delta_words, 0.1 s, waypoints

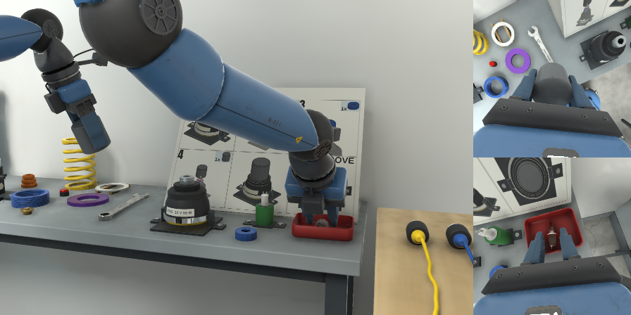R 155 247 803, 23 74 63, 94 0 -34, 32. L -290 116 917, 27 91 32, 61 9 -78, 59. Camera 1045, 0 17 99, 100 0 0

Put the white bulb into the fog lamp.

R left 2 up 18 near 4 ccw 1 L right 0 tipaway 0 close 10
